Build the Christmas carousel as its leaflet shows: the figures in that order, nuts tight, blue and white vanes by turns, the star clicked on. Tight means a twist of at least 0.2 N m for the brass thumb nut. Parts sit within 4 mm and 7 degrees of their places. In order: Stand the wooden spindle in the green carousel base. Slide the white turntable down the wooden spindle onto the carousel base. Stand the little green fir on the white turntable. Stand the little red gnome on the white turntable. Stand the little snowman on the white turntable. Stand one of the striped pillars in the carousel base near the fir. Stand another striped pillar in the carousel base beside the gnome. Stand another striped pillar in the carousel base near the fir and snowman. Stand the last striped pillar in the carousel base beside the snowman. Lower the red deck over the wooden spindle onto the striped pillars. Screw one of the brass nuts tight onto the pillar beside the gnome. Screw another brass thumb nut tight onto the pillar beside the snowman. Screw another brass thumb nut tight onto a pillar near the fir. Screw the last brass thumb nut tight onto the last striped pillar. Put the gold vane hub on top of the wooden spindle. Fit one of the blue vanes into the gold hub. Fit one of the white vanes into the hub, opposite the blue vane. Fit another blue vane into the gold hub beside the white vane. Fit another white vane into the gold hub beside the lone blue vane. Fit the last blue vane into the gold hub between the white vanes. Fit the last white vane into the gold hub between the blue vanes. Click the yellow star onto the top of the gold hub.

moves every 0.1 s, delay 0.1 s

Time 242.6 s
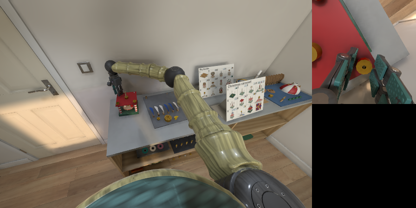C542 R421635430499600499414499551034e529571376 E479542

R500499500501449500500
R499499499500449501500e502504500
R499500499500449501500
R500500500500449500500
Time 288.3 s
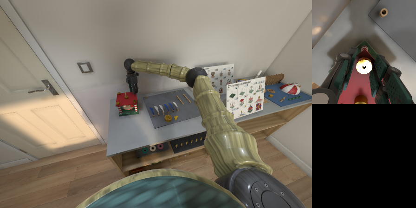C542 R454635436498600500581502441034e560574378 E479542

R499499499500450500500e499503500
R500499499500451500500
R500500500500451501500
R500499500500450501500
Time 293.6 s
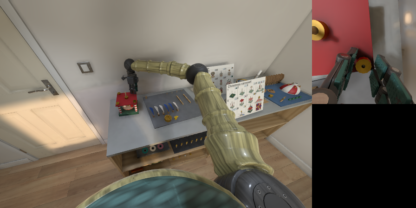C542 R454635436498600499521502598034e560568378 E479542

R499500499500483500500
R500500500500471500500
R500500500500459500500
R500500500500453500500e500505500
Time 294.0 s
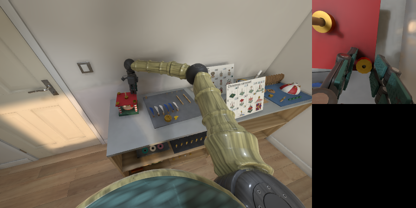C542 R454635436498600499497501600034e559568378 E479542

R499499499500451501500
R499499499500450501500
R500499500501450501500
R500500500501451501500
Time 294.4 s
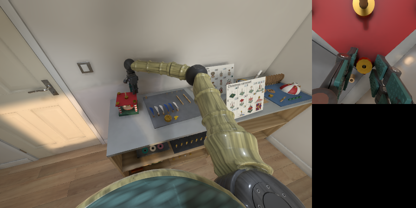C542 R454635436499600498431500572034e559570378 E479542

R500500500500450500500e500505500
R499499500500450500500
R499500499500451500500
R500500499501450501500
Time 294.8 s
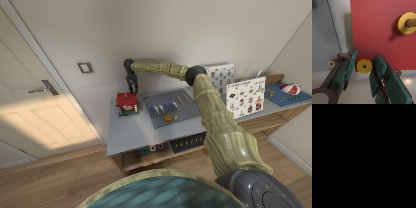C542 R454635436499600499400499505034e559571378 E479542

R500500499500450501500
R500500500500451500500e500504500
R499500500500450500500
R500500500500450501500
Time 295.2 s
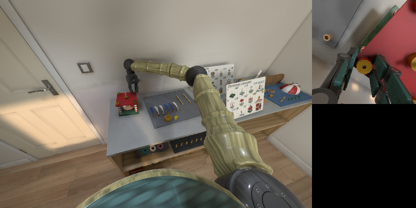C542 R454635436499600500424499435034e559572378 E479542

R500499500500450501500
R500499499500451501500e502505500
R499500500501451500500
R500500500501450500500
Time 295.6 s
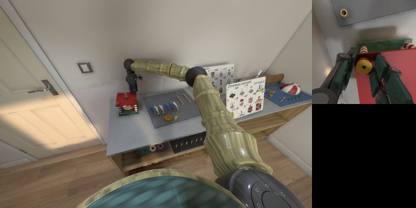C542 R454635436498600499490499401034e560573378 E479542

R500499499500450501500
R500499499500450501500
R500500500500451500500e500505500
R500500500500451500500
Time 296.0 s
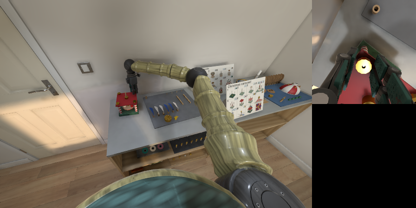C542 R454635436498600500561501421034e560574378 E479542

R500501500500450500500
R500500500500450501500
R499499500500451501500
R499499499501451500500e500504500
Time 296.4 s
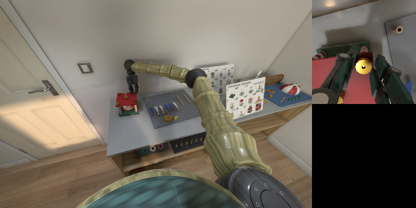C542 R454636436498600499599502485034e560575378 E479542

R500500499501450500500
R500500500500450500500
R500499500500458500500
R499499499500467501500
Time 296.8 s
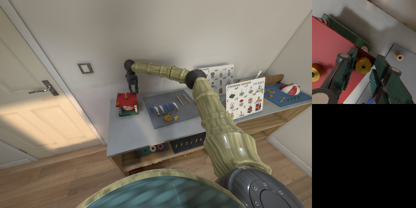C542 R454636436498600499583502556034e560576378 E479542

R500500499500480501500
R500500500
hold
R499499500500500499466
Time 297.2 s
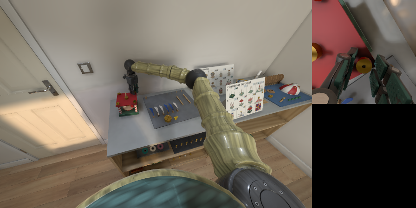C542 R454636436498600499560502580034e560576378 E479542

hold
hold
hold
hold
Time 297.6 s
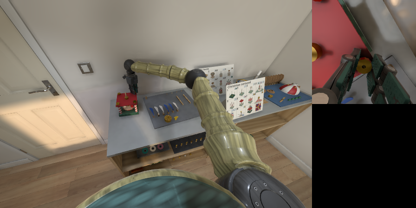C542 R454636436499600499560502580024e560576378 E479542

hold
R500500500500512500500
R500500500500526500500
R500500500500538500500
R500500500500545500500
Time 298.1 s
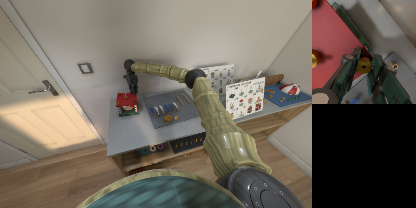C542 R454636436498600499574502567024e560576378 E479542

R500500500500549500500e502501500
R500500500500550499500
R500500500500550499500
R500500500500549499500
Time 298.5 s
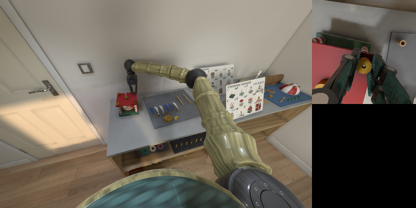C542 R454636436498600499600502501024e560575378 E479542

R500500500499549499500
R500500500499550499500e499502500
R500500500499550499500
R500500500499550499500
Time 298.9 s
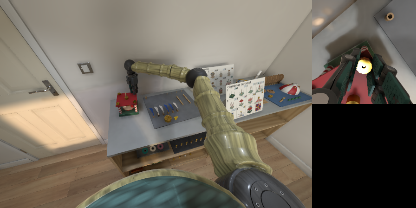C542 R454636436498600500574502432024e561575378 E479542

R500500500499550499500
R500500500499550499500
R500500500499550499500
R500500500499549499500e498502500
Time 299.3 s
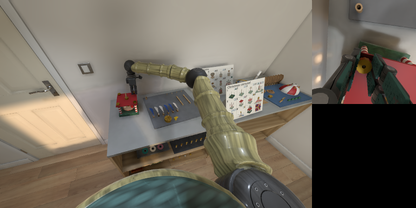C542 R454637436498600500507500400023e560574378 E479542

R500500500499549499500
R500500500500550500500
R500500500500550500500
R500500500500550499500
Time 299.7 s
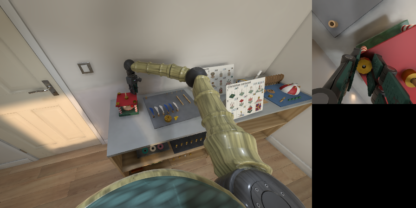C542 R454636436499600500437499423023e560573378 E479542

R500500500500550499500
R500500500500550499500e499500500
R500500500499550499500
R500500500499549499500
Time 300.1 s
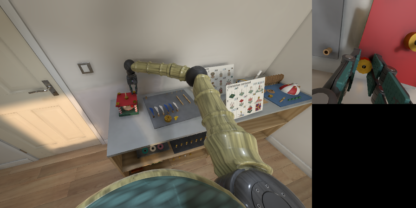C542 R454636436498600500401498488023e560572378 E479542

R500500500500549499500
R500500500500550499500e500500500
R500500500499550498500
R500500500499550499500
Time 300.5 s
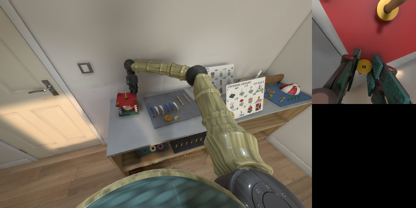C542 R454636436498600500419499559023e560571378 E479542

R500500500499550499500
R500500500499550499500
R500500500499545499500
R500500500499537499500e499501500
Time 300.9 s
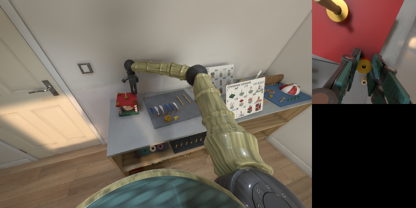C542 R454636436498600499482500598023e560570378 E479542

R500500500499525499510
R500500500499512500500
hold
R500499499500500500500
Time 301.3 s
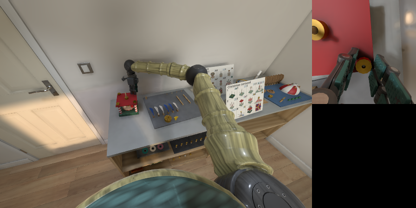C542 R454637436498600499522501598034e560570378 E479542

R499499499500493500500
R499500499500481500500
R500500500500468500500
R500500500500457500500
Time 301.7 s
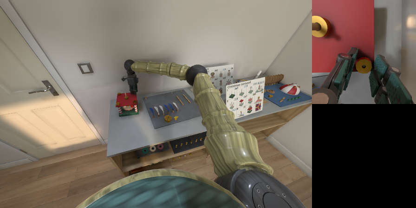C542 R454636436498600499509501600034e559570378 E479542

R500499500501452501500
R499499499501450501500e502504500
R500500499500450500500
R500501500500450500500
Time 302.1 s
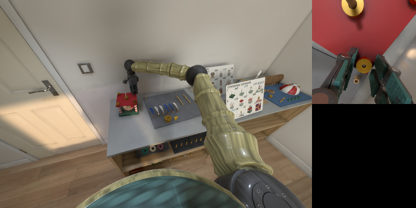C542 R454636436498600499443500582034e560571378 E479542

R500500500500449500500
R500499499500449501500e501503500
R499500499500450501500
R500501500501450500500
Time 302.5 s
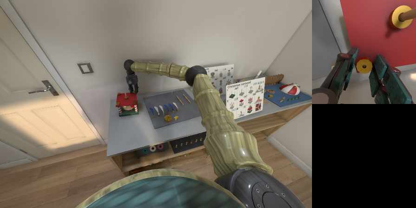C542 R454636436499600499402499519034e559571378 E479542

R500499500501449500500e501502500
R500499499500450501500
R500500500500450501500
R500500500500450500500
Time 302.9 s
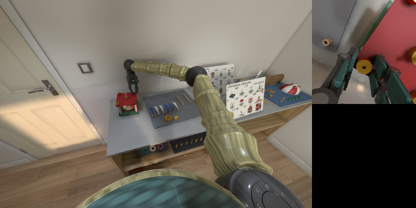C542 R454636436499600500416499445034e560572378 E479542

R499500500500449500500e500505500
R499499500500449501500
R500500500500450501500
R500500499500450500500
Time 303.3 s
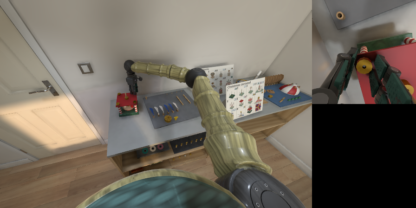C542 R454637436499600500478499402034e560574378 E479542

R499499499501450500500
R499499499500454501500e501503500
R500500500500461501500
R500500501500474500500
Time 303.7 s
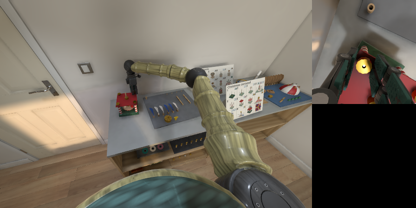C542 R454636436498600500550501413034e560574378 E479542

R500499500500488500500
hold
R500500499
R500500500500501500466
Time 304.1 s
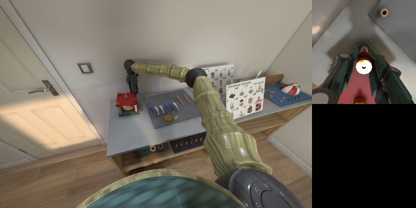C542 R454636436498600500569501428034e560574378 E479542

hold
hold
hold
hold
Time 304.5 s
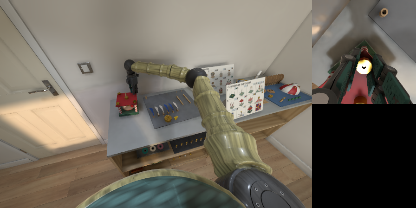C542 R454636436498600499569501427023e560574378 E479542

hold
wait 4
R500499500500512500500
R500499500500525499500
R500499500500537499500
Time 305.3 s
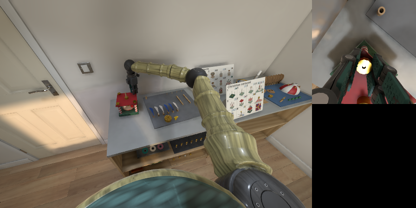C542 R454636436498600500559501419023e560574378 E479542

R500499500500546499500e499500500
R500499500500549499500
R500499500500549499500
R500499500500549499500
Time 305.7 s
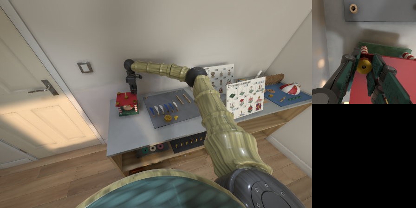C542 R454635436498600500495500400023e560573378 E479542

R500499501500550499500e499501500
R500499501500550499500
R500498501500550500500
R500498501500550500500
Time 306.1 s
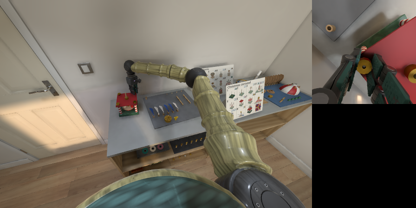C542 R454637436499600500428499431023e560574378 E479542

R500498501500550499500
R500498501500550499500
R500498501500550499500e501499499
R500498501500550499500
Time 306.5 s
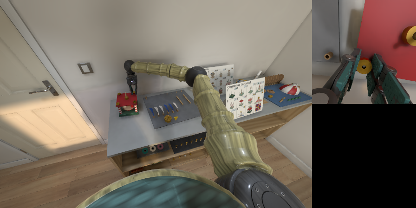C542 R454637436499600499400499500023e559572378 E479542

R500498501500550499500
R500498500500551499500
R500498500500551499500
R500498500500552499500e499499500
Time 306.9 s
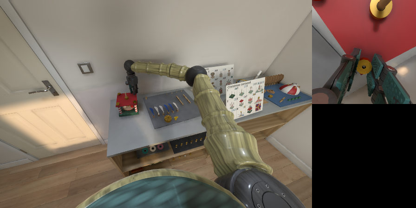C542 R454637436499600499426500567023e559571378 E479542

R500498500500549499500
R500498500500541500500
R500498500500530500500
R499497500500514499500
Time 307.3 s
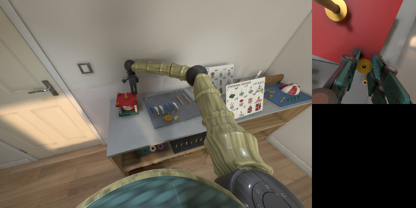C542 R454637436498600499484501599024e559570378 E479542

hold
hold
R500497501500507500500
R500497501500514500500
